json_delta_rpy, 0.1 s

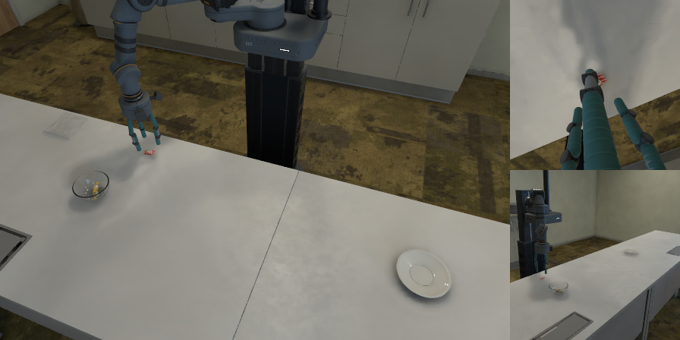R 462 -322 67, -1 0 -100, 29 -96 0, 68. Base. Camera 1265 410 975, -64 -24 -73, -35 94 -1

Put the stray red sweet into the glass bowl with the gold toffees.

{"arm": {"position": {"x": -0.2, "y": -0.3, "z": -8.8}, "grip": 0.39}}
